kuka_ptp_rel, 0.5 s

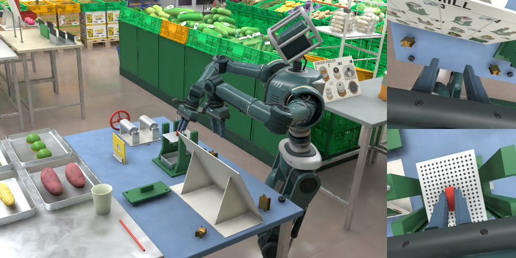R joints 97 24 -106 93 -102 58 42, 546 -32 1027, 36 21 -91, 52 -85 1, 11. L joints 108 60 -92 107 -67 102 81, 394 264 1161, -14 -9 -99, 52 -86 0, 42. Torso joints 478. Base. Camera 575 1844 1861, -5 -92 -40, -100 4 3

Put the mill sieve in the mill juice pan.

R: PTP_REL {A1 -7.10, A2 -2.16, A3 -4.50, A4 -3.64, A5 -7.44, A6 -6.77, A7 2.97}
R: GRIP(0.5)
L: PTP_REL {A1 -0.03, A2 0.05, A3 -0.01, A4 0.04, A5 -0.03, A6 -0.04, A7 -0.02}
